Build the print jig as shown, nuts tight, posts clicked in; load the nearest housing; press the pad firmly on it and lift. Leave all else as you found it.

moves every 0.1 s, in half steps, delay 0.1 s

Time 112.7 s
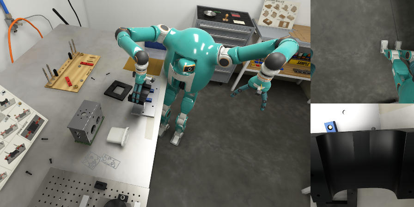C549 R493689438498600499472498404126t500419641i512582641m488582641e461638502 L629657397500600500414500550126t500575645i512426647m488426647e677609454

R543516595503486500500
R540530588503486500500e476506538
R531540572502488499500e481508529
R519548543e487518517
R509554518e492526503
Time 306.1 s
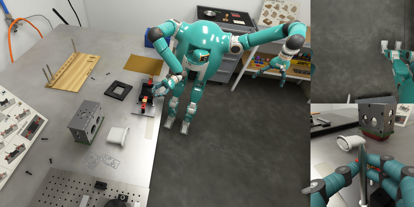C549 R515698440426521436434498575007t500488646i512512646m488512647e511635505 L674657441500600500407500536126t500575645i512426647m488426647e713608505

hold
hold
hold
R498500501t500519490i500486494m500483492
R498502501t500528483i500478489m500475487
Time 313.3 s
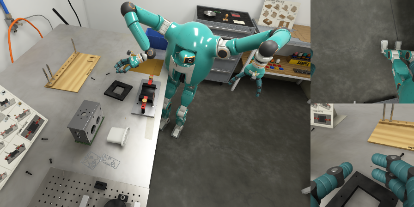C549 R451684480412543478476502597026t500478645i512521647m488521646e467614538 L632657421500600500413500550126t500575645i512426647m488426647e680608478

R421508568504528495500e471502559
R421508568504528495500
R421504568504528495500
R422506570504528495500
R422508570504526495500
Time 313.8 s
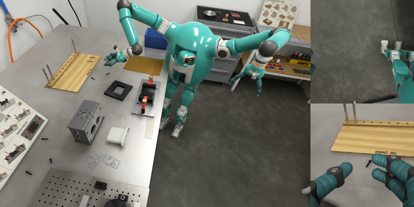C549 R429686500412548502502499600026t500478645i512521647m488521646e458616555 L632657421500600500413500550126t500575645i512426647m488426647e680608478

R421508568503526498500e479524553
R421506568504528502500e480528544
R421506568505528504500e488518534
R421508568505526506500e490518527
R423506567505526506500e487528527
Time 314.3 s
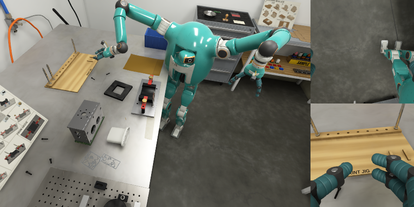C549 R408688520416548526528496596026t500478645i512521647m488521646e453622568 L632657421500600500413500550126t500575645i512426647m488426647e680608478

R422508570505526506500
R419508569506526508500
R421508568506526508500
R421508568505524511500e491528504
R421508568508522514500e490532500
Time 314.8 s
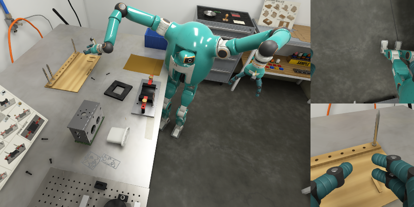C549 R386690540423540549551493586026t500478645i512521647m488521646e451629573 L632657421500600500413500550126t500575645i512426647m488426647e680608478

R421510571509522516500
R421508568507520517500
R421508568507520517500
R421508568507522517500
R425512563506520515500e492564466
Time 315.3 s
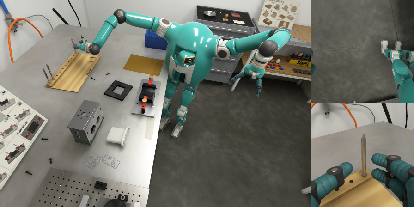C549 R364692560430524567569496573026t500478645i512521647m488521646e448638570 L632657421500600499413500550126t500575645i512426647m488426647e680608478

R446528545505514511500
R472540526504506505500
R489528508
R497508500500500503500
hold
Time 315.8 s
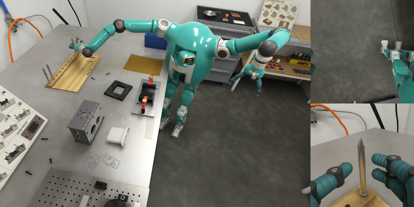C549 R354697570435517574575499566026t500478645i512521647m488521646e447652562 L632657421500600499414500550126t500575645i512426647m488426647e680608478

hold
R492504509
R483504517499500498500
R481506519
R483504517
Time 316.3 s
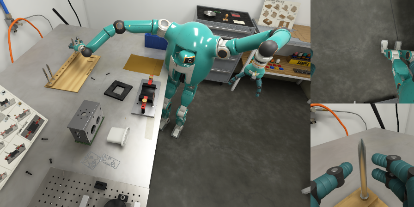C549 R352698572436517575576499565026t500478645i512521647m488521646e447654562 L632657421500600500413500550126t500575645i512426647m488426647e680608478

R483504517
R485504516
R492504509
hold
hold
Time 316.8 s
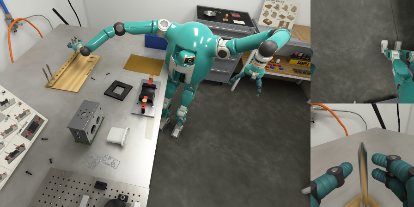C549 R349699575436517574575499566026t500478645i512521647m488521646e447657562 L632657421500600500413500550126t500575645i512426647m488426647e680608478

Rt500504500i500496500m500497500
Rt500505500i500495500m500496500
Rt500505500m500496500
Rt500505500i500495500m500496500
Rt500505500i500495500m500496500
Rt500505500i500495500m500496500
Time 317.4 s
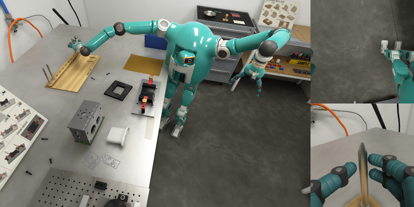C549 R349699575435517574575499566014t500484645i512515647m488516646e447657562 L632657421500600500413500550126t500575645i512426647m488426647e680608478

Rt500505500i500495500m500496500
Rt500499500i500500499m500496500
Rt500501499i500498499m500499500
Rt500506498i500495498m500497499
Rt500511496i500493498m500495498
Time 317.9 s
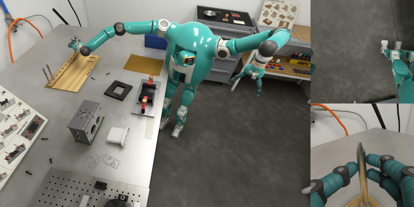C549 R349699575435517574575499566010t500486646i512513646m488513647e447657562 L632657421500600500413500550126t500575645i512426647m488426647e680608478

Rt500512495i500491497m500493497
hold
Rm500492497
hold
hold
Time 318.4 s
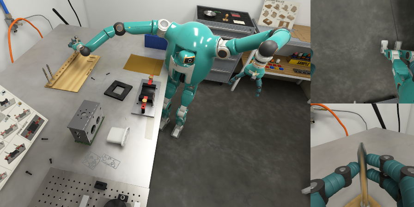C549 R349699575435517574575499566007t500488645i512512647m488512647e447657562 L632657421500600500413500550126t500575645i512426647m488426647e680608478

R500490500
R500478500
R501464502
R501462502
R500474500
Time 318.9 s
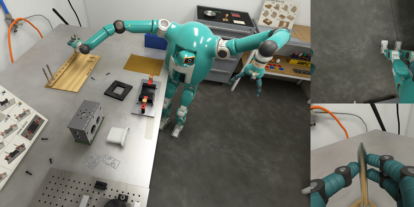C549 R349693575436517574575499566007t500489645i512512647m488512647e447654563 L632657421500600500413500550126t500575645i512426647m488426647e680608478

hold
hold
hold
R520494483500492500500
R544490462500484500500
R565486443500478500500
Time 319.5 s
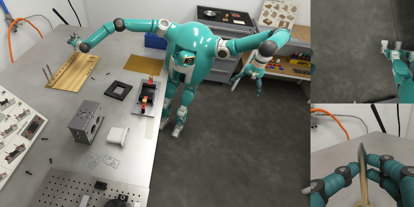C549 R350691574434517573574499567007t500489645i512512647m488513647e447649566 L632657421500600500413500550126t500575645i512426647m488426647e680608478

R576486432500474500500
R581486428498472501500
R581486428498472501500
R581486428501472502500e506474515
R583486427501472502500e506476505
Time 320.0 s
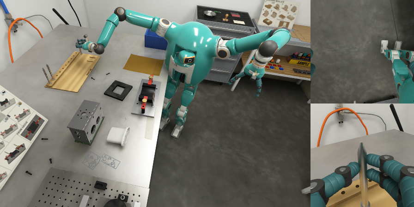C549 R370688555418518554555500583007t500489645i512512647m488513647e448637578 L632657421500600500413500550126t500575645i512426647m488426647e680608478

R583486427500472500500
R580486426500472500500
R580490426500472500500
R582490425500472500500
R582490425500472500500
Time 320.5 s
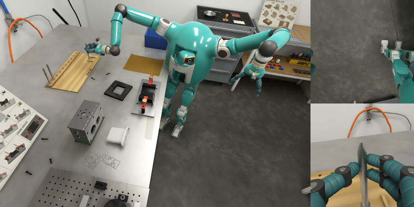C549 R392685535406518531531500595007t500489645i512512647m488513647e450632578 L632657421500600500413500550126t500575645i512426647m488426647e680608478

R581490428500472500500t500509496m500491496e504488468
R579490429500472500500e504486462
R578490428500472500500e505488459
R578492428500472500500e505492456
R580490426500472500500e509490451
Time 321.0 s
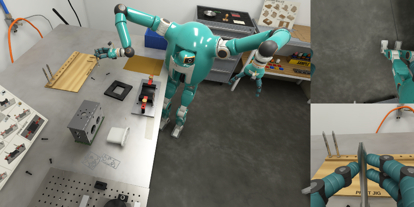C549 R414682514402518504504500600007t500488645i512512647m488512646e451630569 L632657421500600500413500550126t500575645i512426647m488426647e680608478

R579494429501472502500e510492446
R579494429500470500500e512492449
R578494428500470500500e515494447
R578492428500472500500e525484437
R579496429500472500500e531474435
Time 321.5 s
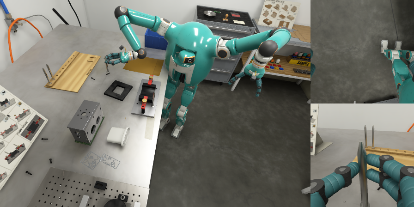C549 R435680493404517477477500597007t500488645i512512647m488512646e454627555 L632657421500600499413500550126t500575645i512426647m488426647e680608478

R579494429500470500500e532482439
R578494428500472500500e530490446
R578498428500472500500e536488441
R578494428498470501500e546474444
R577500429500470500500e542484449
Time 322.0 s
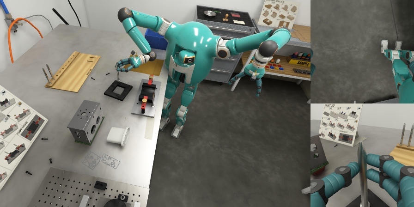C549 R457678472414517453452500588007t500488645i512512647m488512646e463623537 L632657421500600499414500550126t500575645i512426647m488426647e680608478

R578496428500470500500e535492457
R578500428500472500500e531502457
R578498428500472500500e532502462
R575498430499472498500e532500466
R556516449500478500500
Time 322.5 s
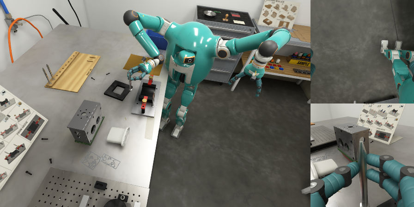C549 R479678451429517431430500572007t500488645i512512647m488512646e473621524 L632657421500600500413500550126t500575645i512426647m488426647e680608478

R535536470500486500500
R515542487500492500500
R502542496
R501542502
R502540503
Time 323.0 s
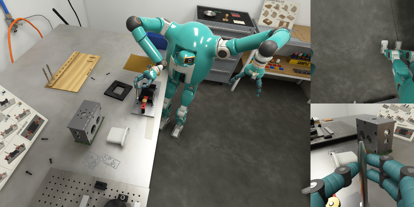C549 R488687443438517423422500563007t500488645i512512647m488512646e477627517 L632657421500600500413500550126t500575645i512426647m488426647e680608478

R502538503
R502534503
R502520503
hold
hold
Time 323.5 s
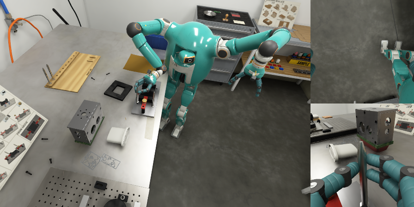C549 R489696444438517423422500563007t500488645i512512647m488512646e478634514 L632657421500600500413500550126t500575645i512426647m488426647e680608478

hold
hold
R498502501
R500506503
R500510503
R498510501
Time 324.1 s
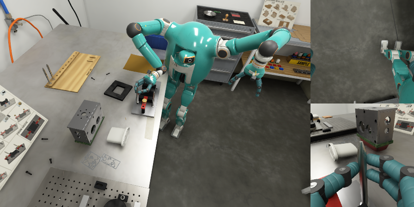C549 R489697444438517423422500563007t500488645i512512647m488512646e478635514 L632657421500600500413500550126t500575645i512426647m488426647e680608478

R498512501e505502494
R500512500e508502491
R502508499
hold
hold
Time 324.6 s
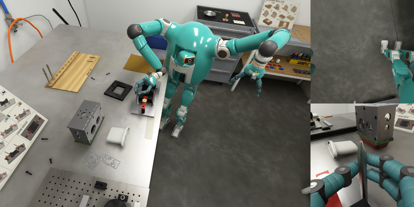C549 R488699444438517423422500563007t500488645i512512647m488512646e479636512 L632657421500600500413500550126t500575645i512426647m488426647e680608478

Rt500512495i500488495m500489495
Rt500522489i500480491m500481491
R500504500t500530483i500474487m500475487
R500508500t500530482
R498510501m500475487e506500495
R498512501e508500494
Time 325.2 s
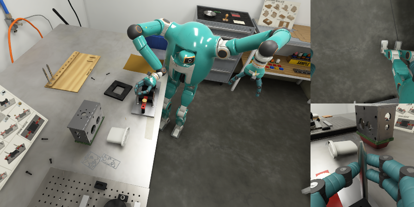C549 R488700444438516423422500563005t500489645i512511646m488511646e479636512 L632657421500600500413500550126t500575645i512426647m488426647e680608478

R500516500e506504495
R500522500e505508494
R500522503503500498500e504508495
R500520503t500530481m500477488
R500512503
